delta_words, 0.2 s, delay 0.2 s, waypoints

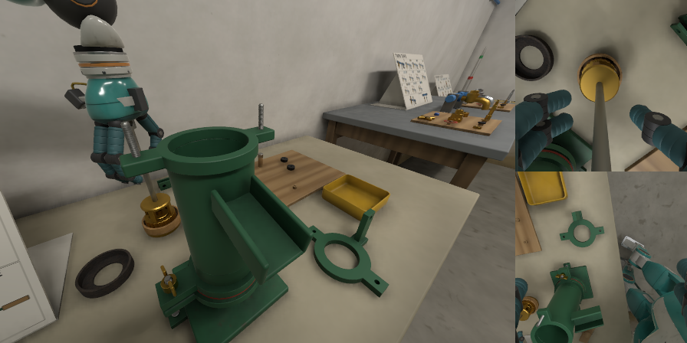R 197 -75 164, -1 100 0, 48 1 -88, 126, tips 0 -75 146, 12 74 147, -12 74 147. L -210 161 300, 1 100 2, 19 -2 98, 50, tips 0 34 145, 12 -34 146, -12 -33 146. Base. Head 0 30. Camera 310, 0 50 87, 100 0 0

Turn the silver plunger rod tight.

R left 1 away 1t500501500i500500500m500500500 L left 2 down 10 near 1 tipnear 1 cw 28 tipleft 1 open 1t500501500i500500500m500499499 B500500500
